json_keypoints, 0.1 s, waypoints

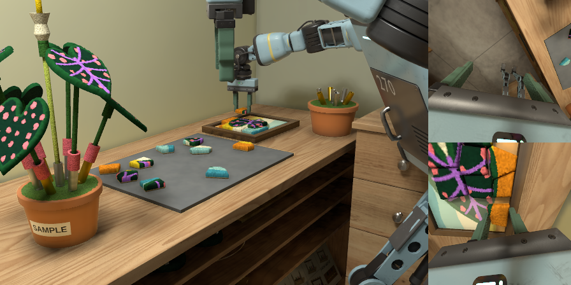R 381 -758 62, 1 0 -100, 91 -42 0, 42. L 512 305 373, -1 -1 -100, 0 -100 1, 110. Base. Camera 553 1019 470, -3 -96 -29, -100 4 -2
{"right": {"points": [380.0, -757.8, 182.2, 352.7, -744.9, 62.0, 408.7, -770.7, 62.3]}, "left": {"points": [512.8, 305.5, 492.9, 512.2, 239.8, 373.3, 512.2, 369.8, 372.5]}, "base": [0.0, 0.0, 0.000]}

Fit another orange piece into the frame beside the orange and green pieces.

{"right": {"points": [380.1, -758.0, 165.7, 353.7, -745.1, 45.6, 407.7, -770.3, 45.8]}, "left": {"points": [512.4, 304.6, 492.5, 512.3, 239.5, 372.5, 512.3, 369.5, 372.4]}, "base": [-0.3, 0.0, 0.000]}
